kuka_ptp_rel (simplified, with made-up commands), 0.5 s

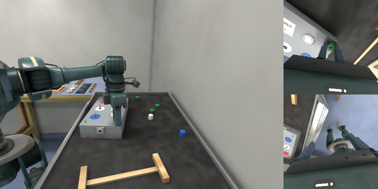R joints 126 7 -81 98 -53 97 -84, 284 51 1300, 0 0 -100, 0 -100 0, 110. L joints 98 80 -82 113 -82 104 -79, 374 386 1157, 0 0 -100, 92 -38 0, 23. Torso joints 502. Base. Camera 778 105 1457, -65 66 -37, 70 71 3

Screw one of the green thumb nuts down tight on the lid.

L: PTP_REL {A1 -3.32, A2 -0.12, A3 3.62, A4 -0.06, A5 -0.27, A6 0.74, A7 -59.88}
L: GRIP(11.7)
